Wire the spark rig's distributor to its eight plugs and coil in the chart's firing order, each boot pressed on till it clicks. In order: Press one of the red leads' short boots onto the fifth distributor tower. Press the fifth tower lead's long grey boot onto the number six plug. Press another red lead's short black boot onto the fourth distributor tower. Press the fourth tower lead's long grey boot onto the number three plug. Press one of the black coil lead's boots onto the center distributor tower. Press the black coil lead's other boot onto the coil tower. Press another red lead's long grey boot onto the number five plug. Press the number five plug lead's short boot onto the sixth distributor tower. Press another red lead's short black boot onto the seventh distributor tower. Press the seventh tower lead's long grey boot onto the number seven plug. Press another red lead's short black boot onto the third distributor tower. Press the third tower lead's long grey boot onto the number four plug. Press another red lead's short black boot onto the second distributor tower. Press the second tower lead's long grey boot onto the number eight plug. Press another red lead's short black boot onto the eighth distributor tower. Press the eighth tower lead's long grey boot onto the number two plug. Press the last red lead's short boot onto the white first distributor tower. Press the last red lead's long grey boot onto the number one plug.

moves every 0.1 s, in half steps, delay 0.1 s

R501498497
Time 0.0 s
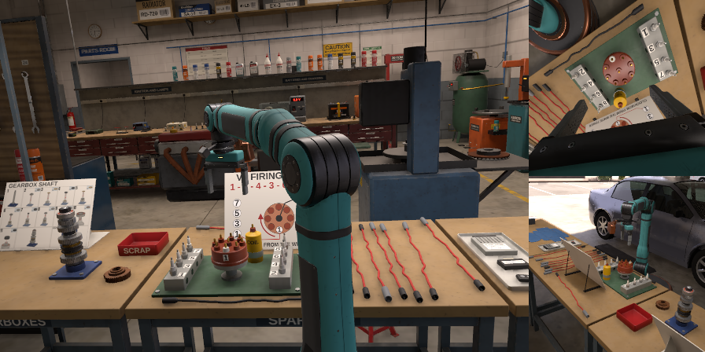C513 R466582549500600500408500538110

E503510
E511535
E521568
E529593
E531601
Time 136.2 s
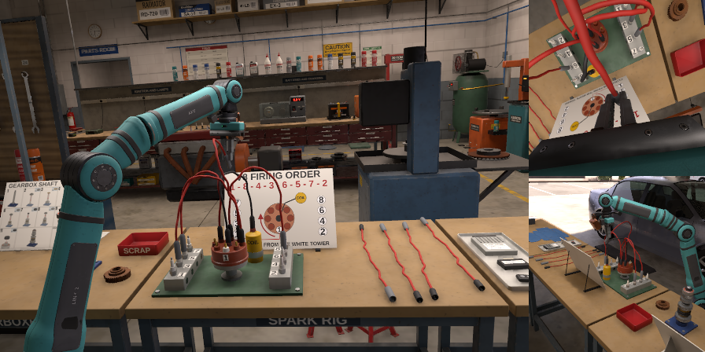C513 R462564593493599489403495525011

R420518489485458497500
R422522488484458498500
R425528484482460497500
R430536485480460498500
R437546483478460496500
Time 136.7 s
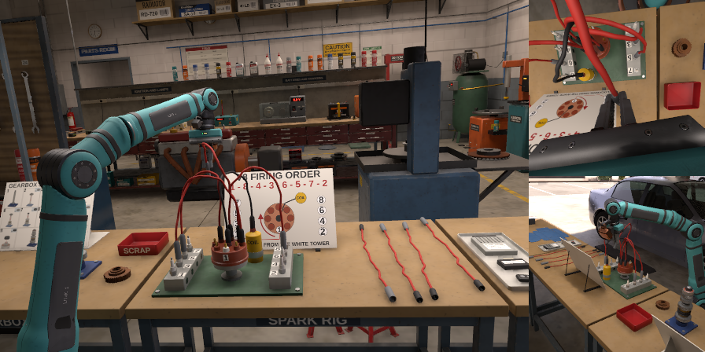C513 R444570591501597476400499493011

R444554484478462495500
R450562484477462493500
R457568484477462492500
R461572485478462491500
R466574484479462487500
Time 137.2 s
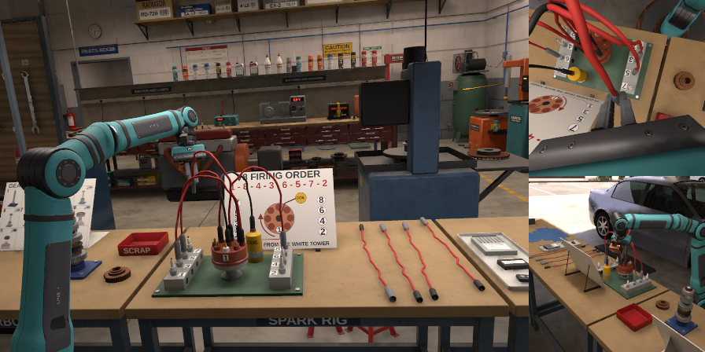C513 R432583588515591461407499463011

R467576485480462486500
R470574484482462488500
R474574486484464488500
R481572486487466488500
R486566486489470488500
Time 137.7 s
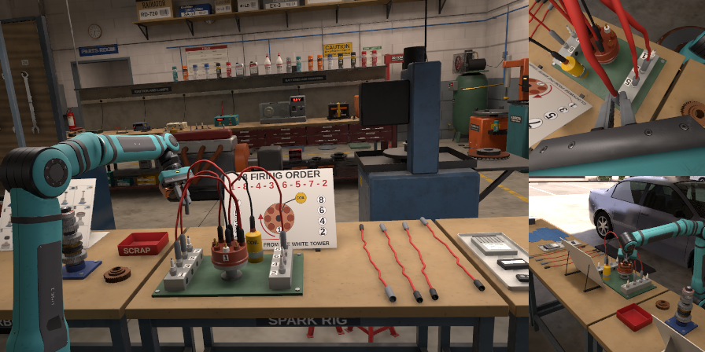C513 R425600584536581455422499437011

R491558486492476490500
R499550487496484493500
R502540490497492497500
R503524492499496499500
R502508496
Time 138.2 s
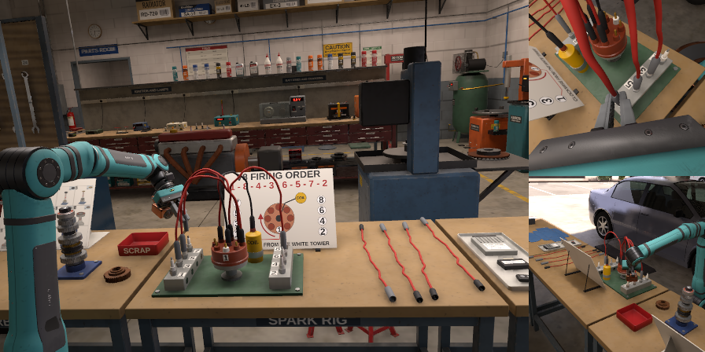C513 R423614582549575457434500425011

hold
hold
hold
hold
hold
R500498497
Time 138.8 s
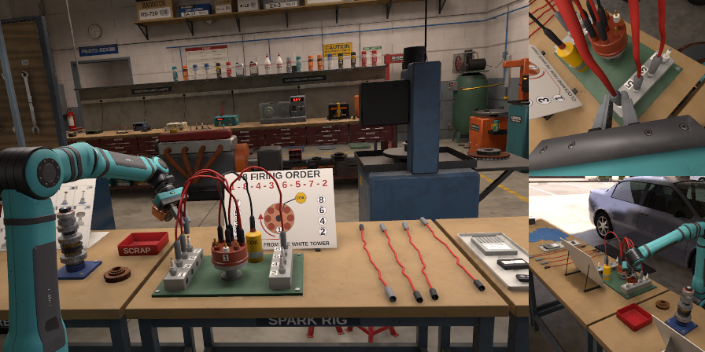C513 R423615581550575457435500424017

R502498496
hold
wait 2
R502504499495500494500
R503512497491500489500
R502522499491500489500
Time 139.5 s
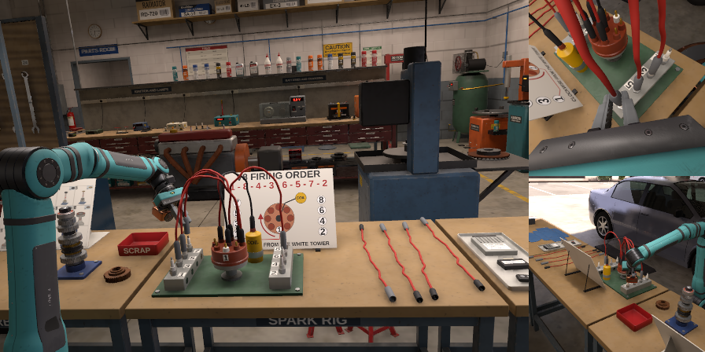C513 R424615581550575457435500424017

R500528497
R500534497
R500538497
R500538497
R503538495
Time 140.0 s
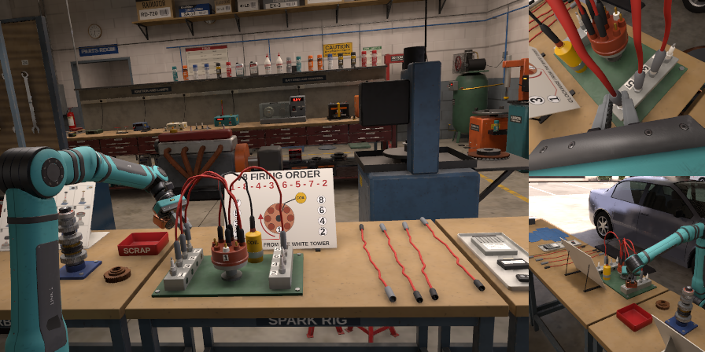C513 R424622582554571454435500424017

R502524493
R502516493
R503504495
R503498495
R503496495
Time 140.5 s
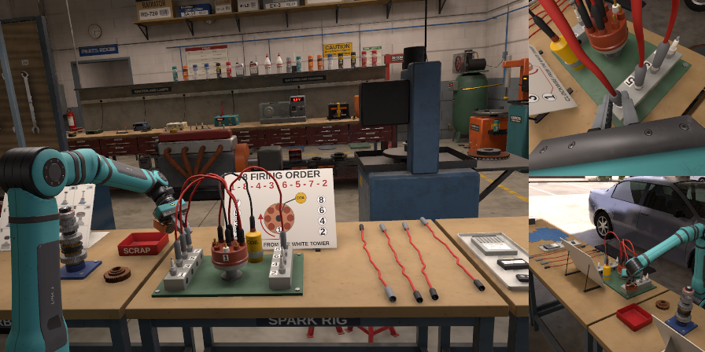C513 R424625582554570454435501424017

hold
hold
R502496493499500498510
hold
hold
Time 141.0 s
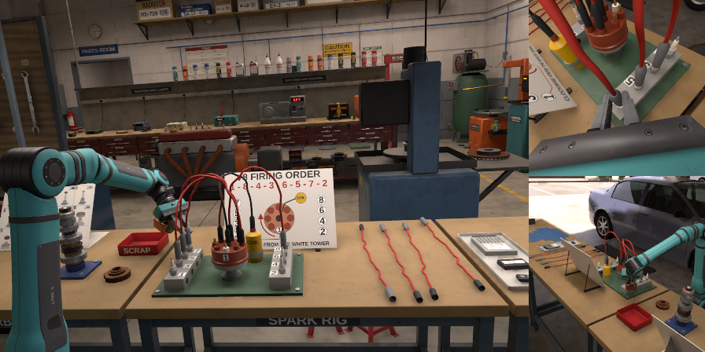C513 R424625581554571454435500424027

hold
R497492503
R489484509
R480472514
R473464521
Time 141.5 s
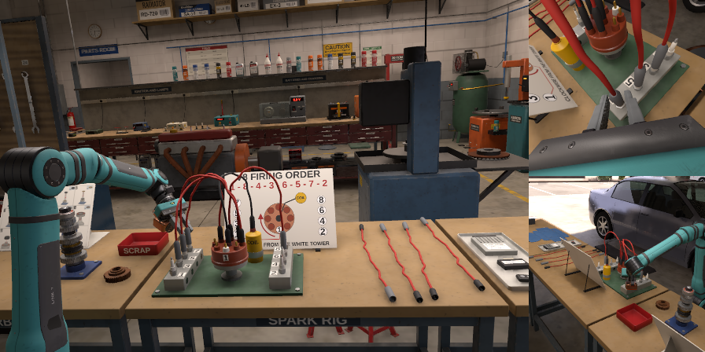C513 R423624582554570454435500424027

R471454528501502502500
R472450535503502503500
R488444542508506506500
R515442551515512514500
R541440552520516520500
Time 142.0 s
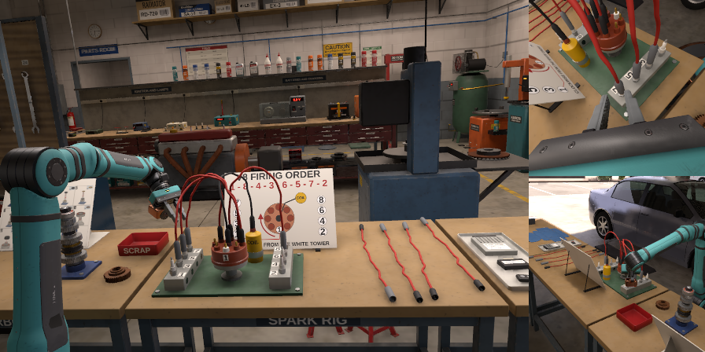C513 R418613590551573455433500426027

R562438546523518525500
R573434535525520523500
R580428524526520522500
R582428517527518521500
R583428513527518520500
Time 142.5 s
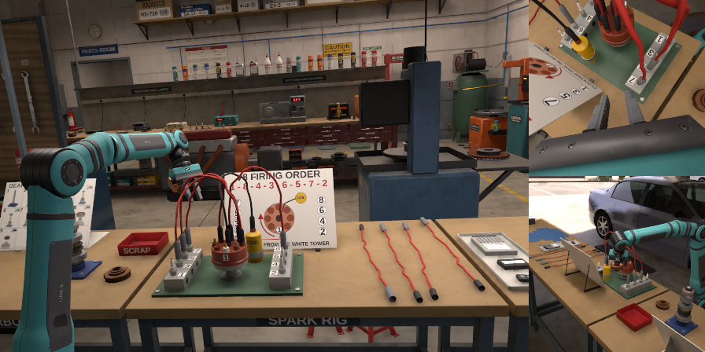C513 R433599599530588464423500437027

R584430510528518520500
R586430509528518519500
R580434512527516517500
R573436512521512512500
R552450511514508508500
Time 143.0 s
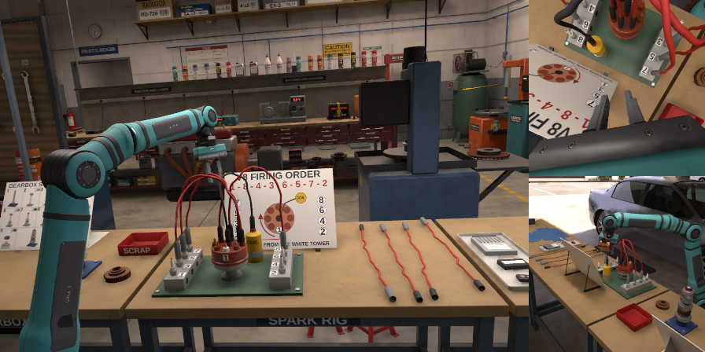C513 R452583602511598481415500448027

R526472506
R506490501
hold
hold
hold
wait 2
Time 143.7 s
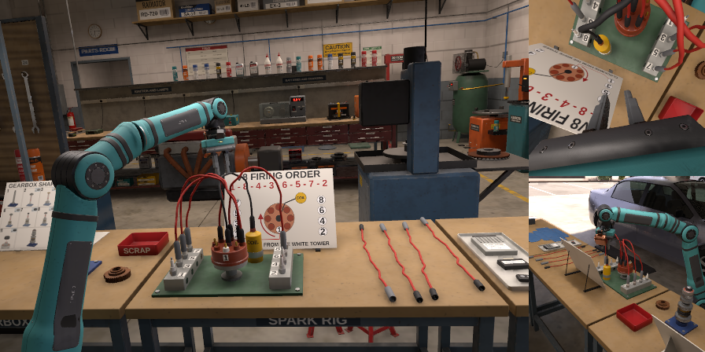C513 R457579604508599485413500450027

R496498500
hold
hold
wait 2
B502493500
B506480500
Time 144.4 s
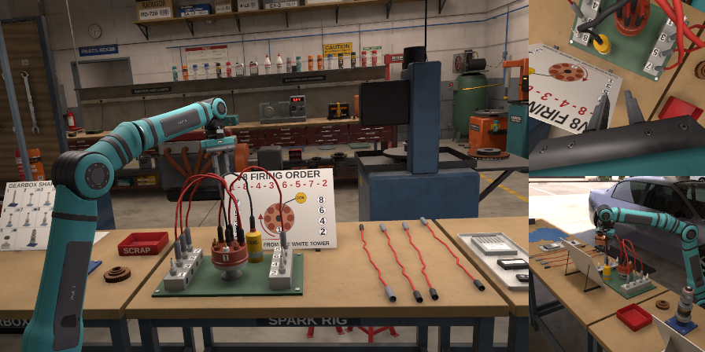C513 R457579604508599485413500450027

B510466500
B513455500
B516448500
B517444500
B517443500
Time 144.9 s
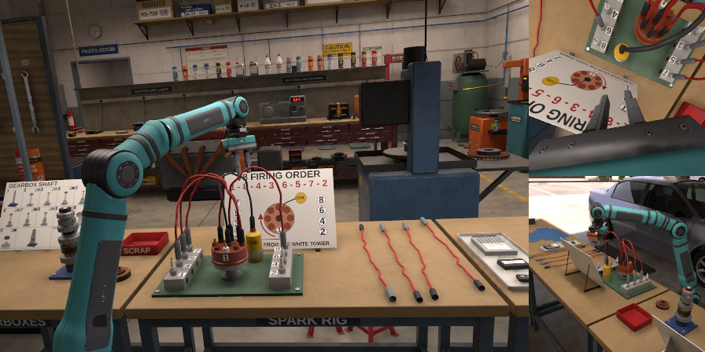C513 R480579602508598485413500450027

R499496497 B516447500
B514455500
B510465500
B506477500
hold
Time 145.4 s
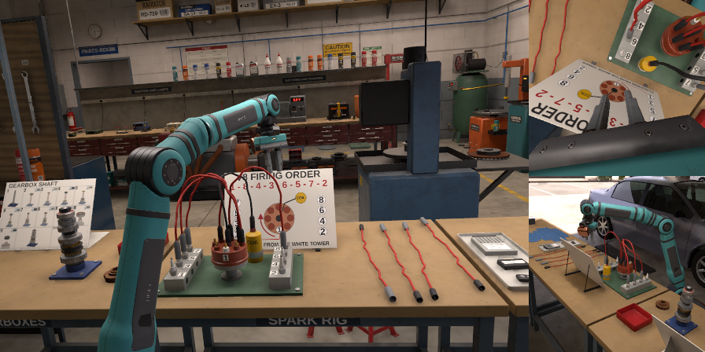C513 R505579599508599485413499450027

hold
hold
hold
R503500499500500500511
R512506503502500501500
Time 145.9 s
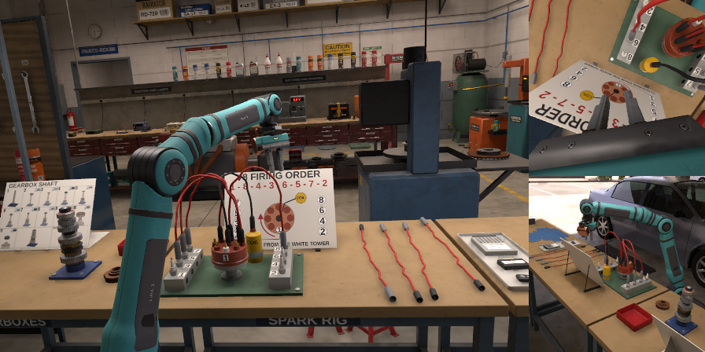C513 R506579599508599485413500450027

R531516506503502502500
R555526509509506505500
R573532510517510507500
R592534508524516511500
R608536506530518512500
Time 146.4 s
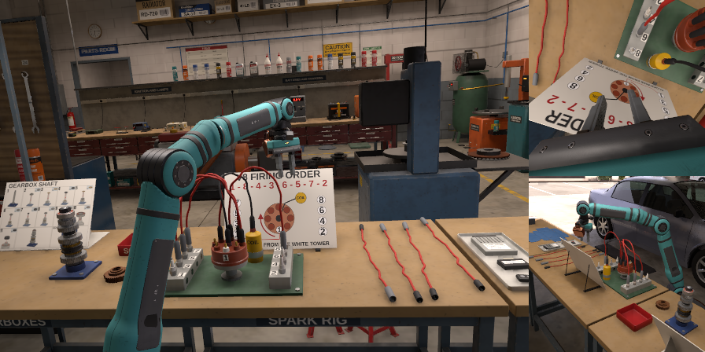C513 R517584601504600491411500454038

R619536504534522513500
R622534504536522512500
R623532507537524511500
R622532510537524510500
R621536516535526508500
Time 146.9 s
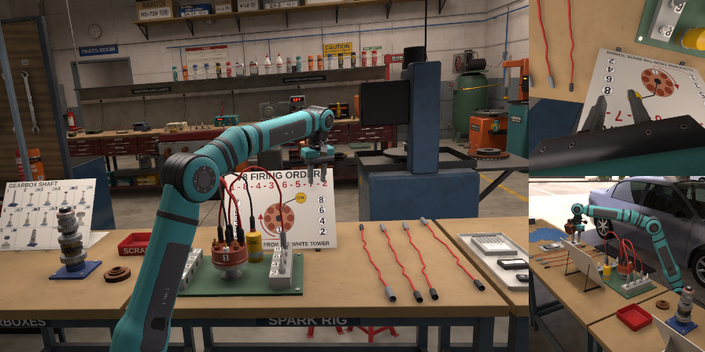C513 R544592603494598518405500470038

R618540523536526506500
R613550535536526505500
R603560546536526503500
R588570559534524502500
R570580569534522502500
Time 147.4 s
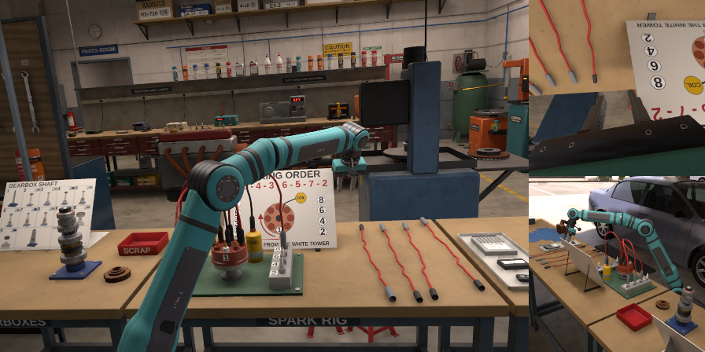C513 R570604610495589545401500490038

R557584579532520501500
R550586585532520500500
R546580591532522497500
R547576590534522496500
R539572576530520497500
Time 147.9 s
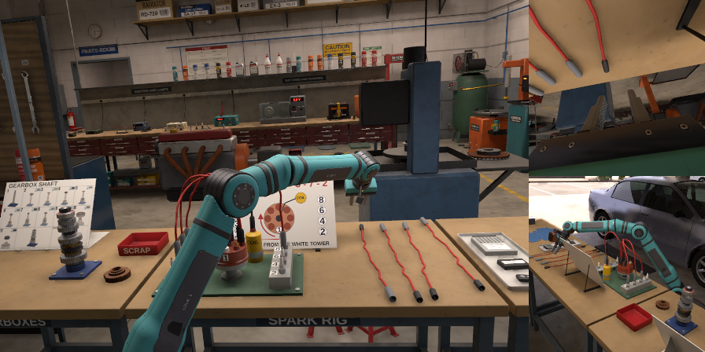C513 R584623629504576565400500506038

R531566558524516496500
R516558534516510496500
R507546519
R499528508
hold
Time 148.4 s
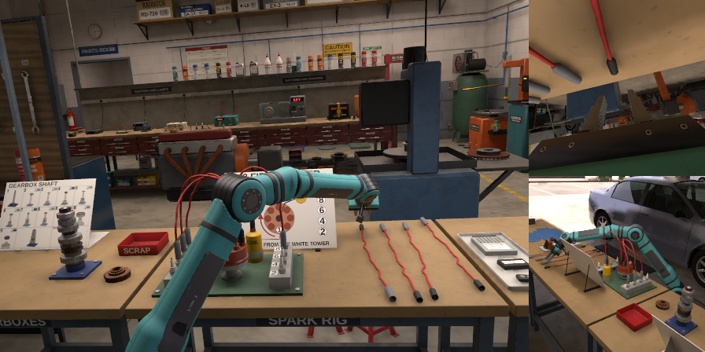C513 R590637639512566574401500515038

R496500501
hold
hold
R496518499500502500500
R493538497500504500500
R493552497
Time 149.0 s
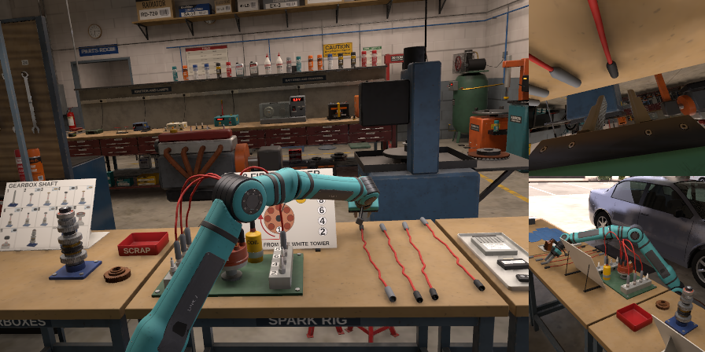C513 R590639639512566574401500516038

R495550497
R498540498
R498532498
hold
R498504498
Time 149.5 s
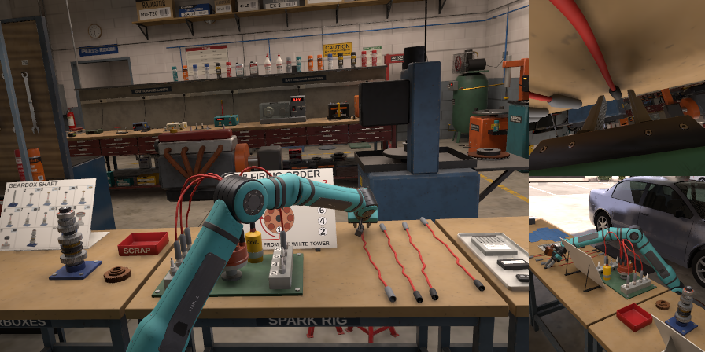C513 R589650639513566574401500517038

R498498498
R498498498500500500462
hold
hold
hold
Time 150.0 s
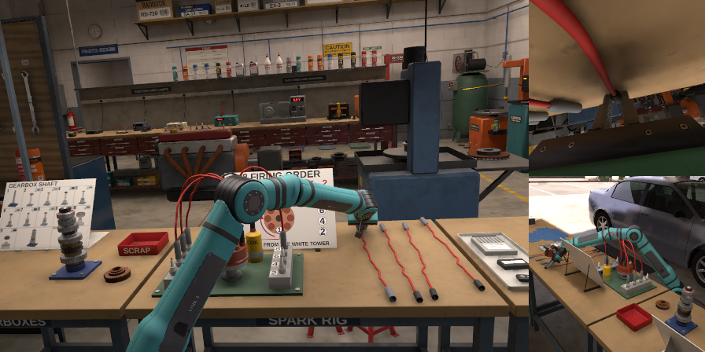C513 R589652639513566574401500517016

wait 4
R498494500
hold
hold
hold
R497476496
R495452495498498500500
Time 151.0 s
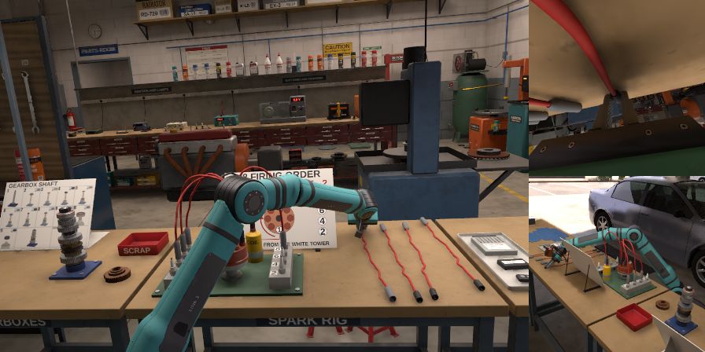C513 R589651639513566574401500517016

R488426488494494501500
R481412483490488502500
R471400472482480503500
R463390463476474503500
R457386452472470503500
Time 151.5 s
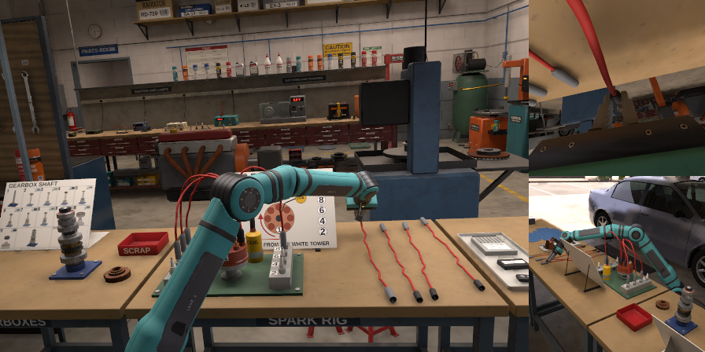C513 R586634635506571570400500508016

R453388447470468502500
R451392441470466500500
R450396436470466499500
R448398429472466498500
R446400426472466496500
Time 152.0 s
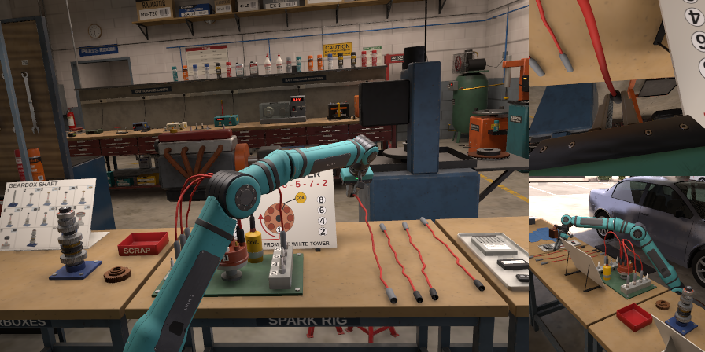C513 R576610623491585552401499483016

R442404419473466495500
R440408417473466493500
R437416414473466492500
R432420411474466490500
R428428409474464489500
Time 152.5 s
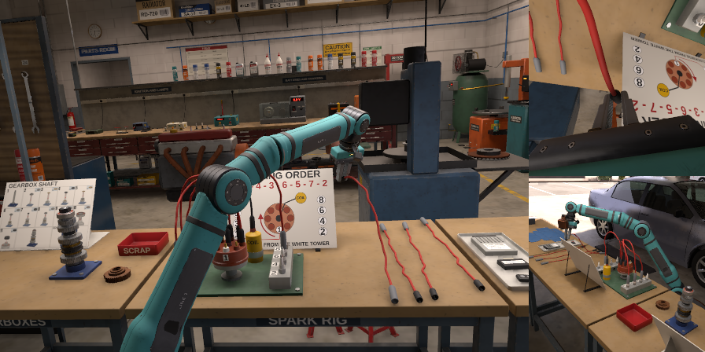C513 R563590604485594530409499459016

R425434408477464489500
R422440406477464487500
R421444405478464486500
R422448403479464485500
R422452402481466485500
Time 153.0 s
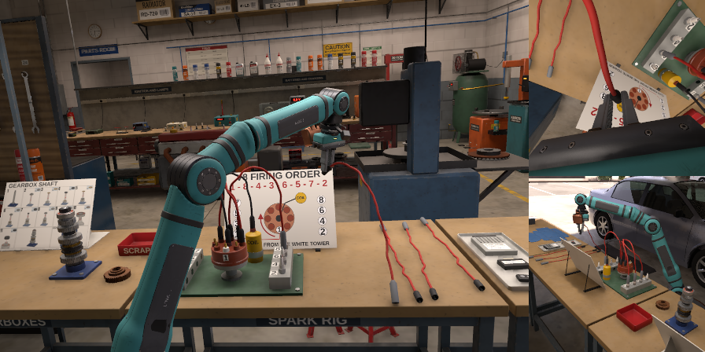C513 R546576584490599510424498435016

R422454401483466483500
R422458400484466482500
R420462400485464481500
R419468401486464480500
R415474403488464479500
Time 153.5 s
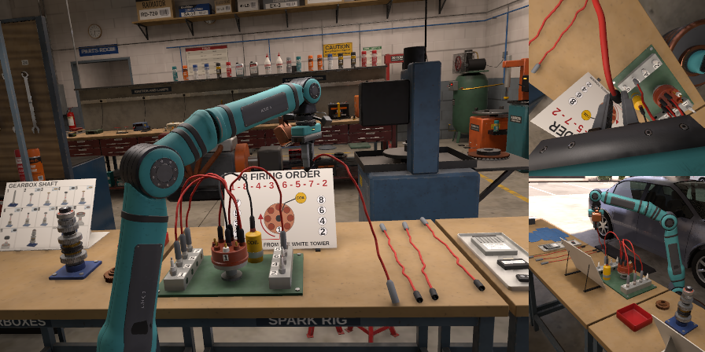C513 R529567561503600496444499417016

R412482407489464479500
R406494415492464477500
R404506422494464478500
R401518429495464478500
R399528436497464480500
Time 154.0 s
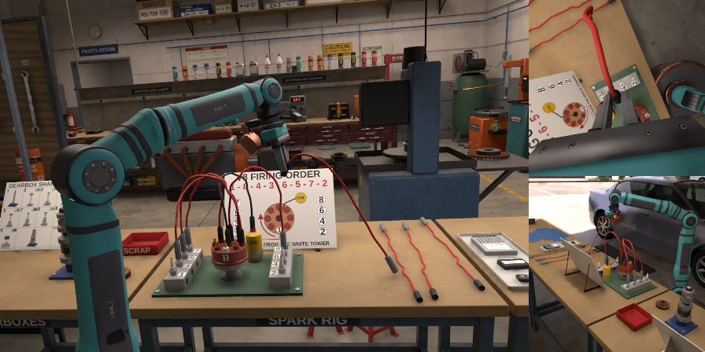C513 R509566542522597493470500405016

R398538442498464480500
R400546447500464482500
R403556451501466482500
R405564456502468484500
R404570463503468484500
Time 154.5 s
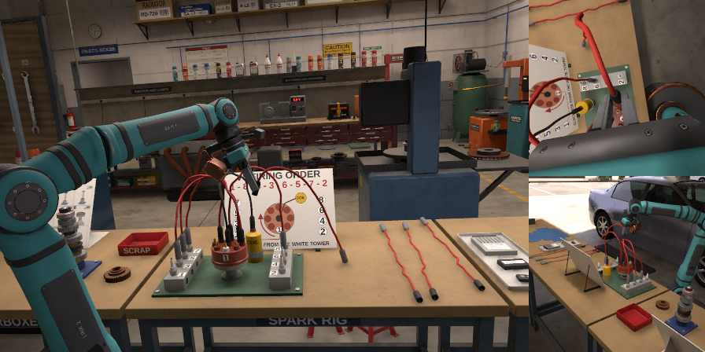C513 R487577529538592500497501400016

R404572472504468484500
R404574490505466482500
R407576507506464482500
R412572535505464481500
R420566559505464478500
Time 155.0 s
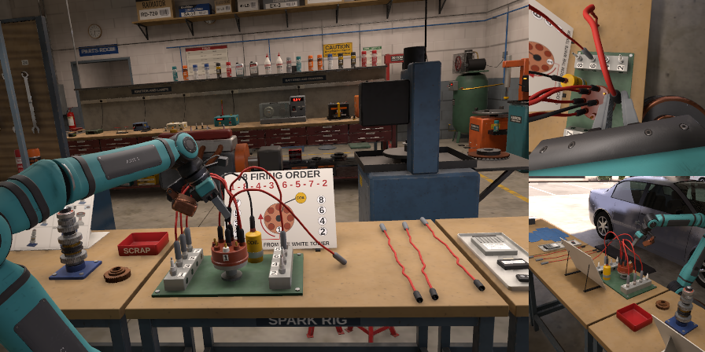C513 R465594526549586514524502403016

R433556579505468481500
R444548587506470483500
R461540579505476487500
R475536566505482489500
R491532547504490493500
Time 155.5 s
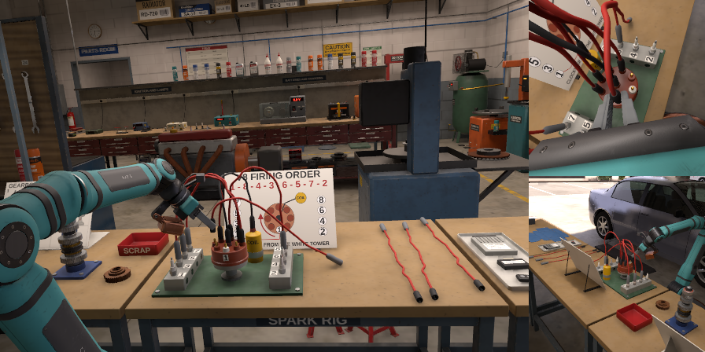C513 R452606543556577529545500411016

R500528531502494496500
R502518517
hold
hold
hold
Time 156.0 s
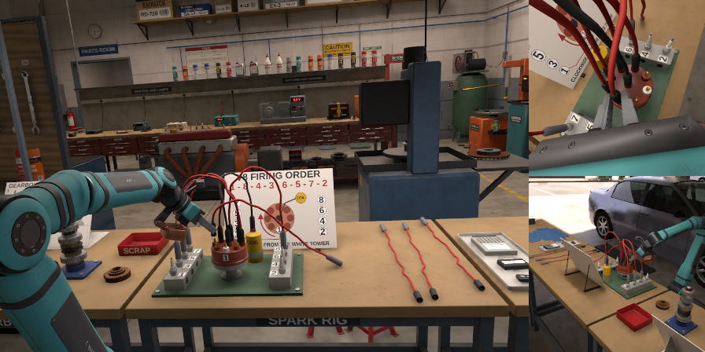C513 R452611549557576532548500413016

hold
hold
hold
R501498498
hold
hold
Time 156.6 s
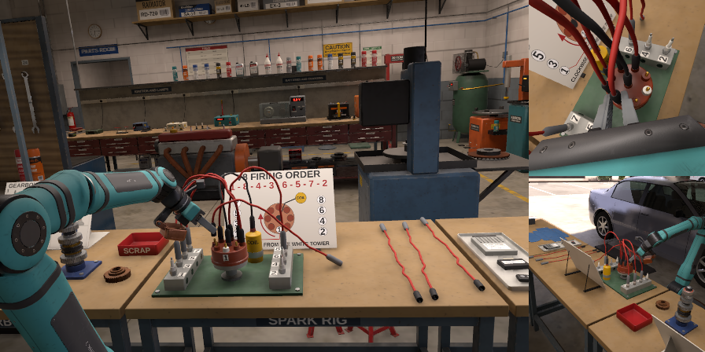C513 R452611549557576532548500412016

hold
R499506497502500496500
R499514497
R499522497
R499526497
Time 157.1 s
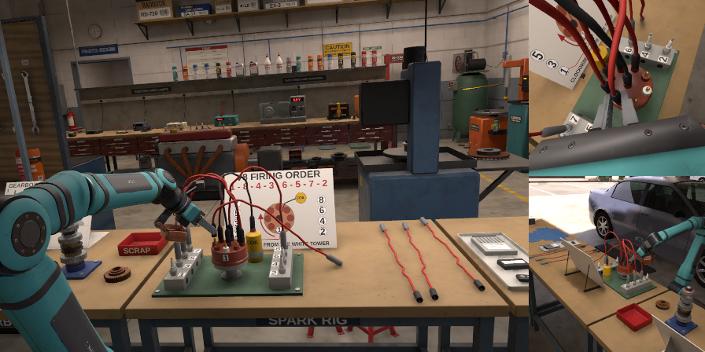C513 R452612549558575532548500412016

R498528499
R498526499
R498524499
hold
R501504498
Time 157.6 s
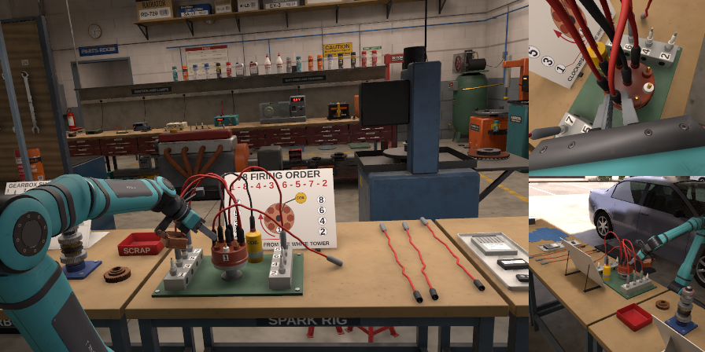C513 R452617549559574533548501412016

R501498498
R499496497
hold
hold
R498496499500500500510
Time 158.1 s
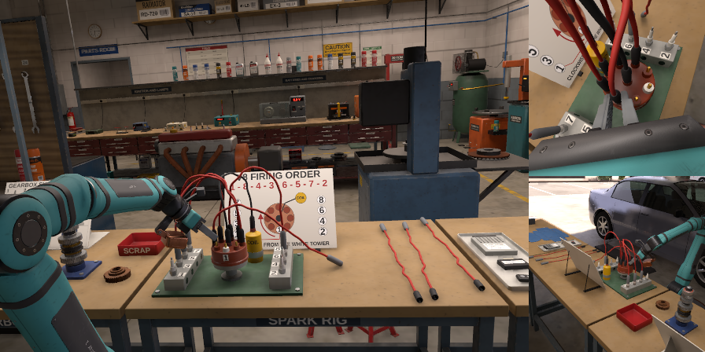C513 R452617549558575532549500413016

R498496499500500500509
hold
hold
R499496497
R492488493
